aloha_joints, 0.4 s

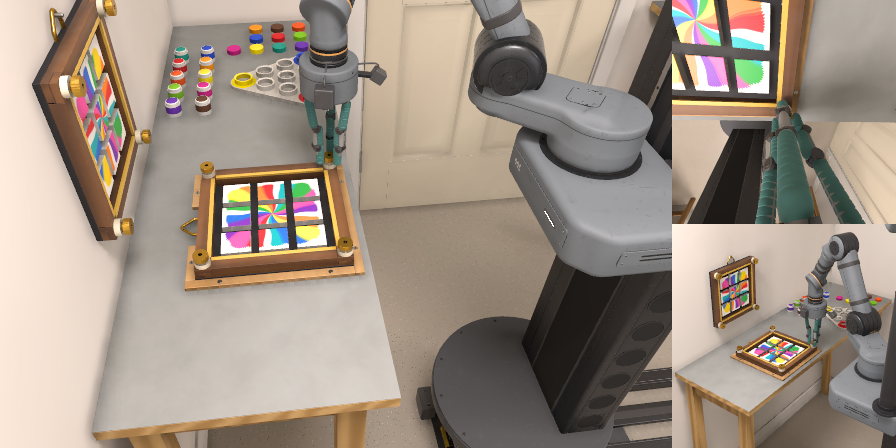R joints 41 -23 22 128 -10 35 -74, 451 -196 55, 0 -1 -100, 73 -68 1, 22. Torso joints 703. Camera 544 667 700, -9 -72 -69, -99 12 0
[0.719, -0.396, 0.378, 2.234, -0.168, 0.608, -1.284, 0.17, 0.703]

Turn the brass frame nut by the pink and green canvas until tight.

[0.643, -0.277, 0.370, 2.257, -0.158, 0.588, -0.372, 0.10, 0.703]
